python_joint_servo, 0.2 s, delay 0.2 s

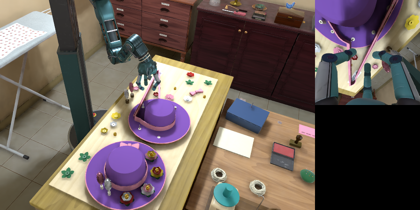R joints 64 28 111 23 -104 156, 311 -384 132, 0 -1 -100, -89 46 0, 41, tips 0 -40 153, 20 12 153, -20 12 153. Torso joints 717. Base. Camera 211 -1465 1001, 11 73 -68, 99 -10 5
arm.servo_j([1.119, 0.491, 1.946, 0.401, -1.820, 2.723])
arm.gripper.move(0.041)
arm.move_thumb(0.000, -0.040, 0.153)
arm.move_index(0.020, 0.012, 0.153)
arm.move_middle(-0.020, 0.012, 0.153)
torso.move(0.717)
base.move(0.000, 0.000, 0.000)

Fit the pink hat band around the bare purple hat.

arm.servo_j([1.017, 0.362, 2.101, 0.531, -1.892, 2.634])
arm.gripper.move(0.030)
arm.move_thumb(0.000, -0.027, 0.151)
arm.move_index(0.015, 0.008, 0.150)
arm.move_middle(-0.014, 0.008, 0.150)
